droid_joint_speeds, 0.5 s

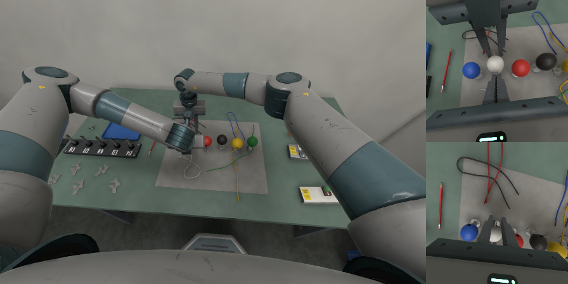R joints 82 -6 -99 62 -90 81 63, 624 135 58, -7 0 -100, 9 -100 0, 24. L joints 85 31 -115 130 -141 84 114, 541 132 58, 50 5 -87, 9 -100 0, 3. Torso joints 733. Base. Camera 131 7 647, 60 4 -80, 7 -100 0

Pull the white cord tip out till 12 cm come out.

[0.00, 0.00, 0.00, 0.00, 0.00, 0.00, 0.00, 1.00, 0.00, 0.00, 0.00, 0.00, 0.00, 0.00, 0.00, 0.84, 0.000, 0.000, 0.000, 0.000]
